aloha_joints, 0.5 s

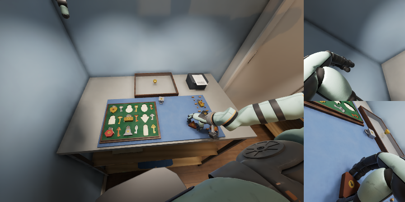R joints 25 108 -73 135 3 -26 99, 292 -373 25, 0 0 -100, 96 27 0, 45, tips 13 9 105, 20 67 105, 5 67 105. L joints 150 42 -102 83 132 -100 100, 479 27 515, 13 15 -98, -98 -10 -15, 81, tips 13 10 103, 18 -89 104, 3 -90 105. Torso joints 288. Base. Head -22 45. Camera 109 -33 563, 60 -27 -75, -38 -93 3
[2.614, 0.732, -1.781, 1.448, 2.310, -1.748, 1.749, 1.00, 0.013, 0.010, 0.103, 0.018, -0.089, 0.104, 0.003, -0.090, 0.105, 0.445, 1.879, -1.274, 2.359, 0.049, -0.458, 1.733, 0.56, 0.013, 0.009, 0.105, 0.020, 0.067, 0.105, 0.005, 0.067, 0.105, 0.288, 0.000, 0.000, 0.000, -0.388, 0.780]

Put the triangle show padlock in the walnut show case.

[2.613, 0.731, -1.781, 1.448, 2.311, -1.748, 1.749, 1.00, 0.013, 0.010, 0.103, 0.018, -0.089, 0.104, 0.003, -0.090, 0.105, 0.441, 1.872, -1.275, 2.355, 0.044, -0.461, 1.736, 0.26, 0.013, 0.027, 0.103, 0.019, 0.055, 0.104, 0.005, 0.056, 0.103, 0.288, 0.000, 0.000, 0.000, -0.387, 0.780]
